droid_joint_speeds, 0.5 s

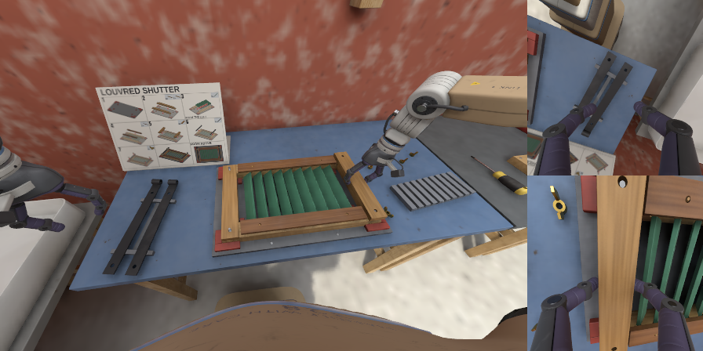R joints 106 45 -122 81 -64 22 36, 438 -363 56, -1 18 -98, -3 98 18, 43, tips 0 -30 145, 0 30 146. L joints 143 55 -129 125 -79 25 89, 309 365 186, 0 0 -100, -43 90 0, 54, tips 0 36 146, 0 -35 146. Torso joints 512. Base. Camera 98 -8 527, 64 -7 -76, -10 -99 0

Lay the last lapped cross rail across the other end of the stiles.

[-0.06, 0.00, 0.00, -0.02, 0.05, -0.03, 0.00, 0.77, 0.000, 0.000, 0.000, 0.000, 0.000, 0.000, 0.00, 0.00, 0.00, 0.00, 0.00, 0.00, 0.00, 0.57, 0.000, 0.000, 0.000, 0.000, 0.000, 0.000, 0.000, 0.000, 0.000, 0.000]
